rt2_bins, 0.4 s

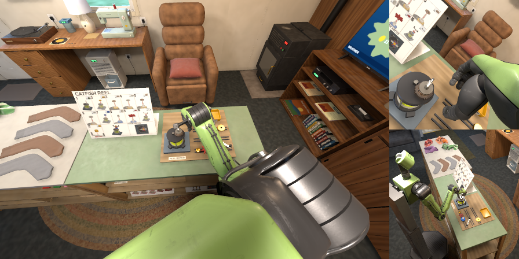R 470 -210 220, 3 -1 -100, 97 -23 3, 44, tips 15 17 124, 24 76 126, 6 77 125, -10 40 66. Base. Head -31 56. Camera 111 -37 759, 48 -29 -83, -51 -86 0

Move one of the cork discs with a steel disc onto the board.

0 155 157 126 128 127 157 137 128 128 128 128 128 128 128 128 128 128 128 128 128 128 128 128 128
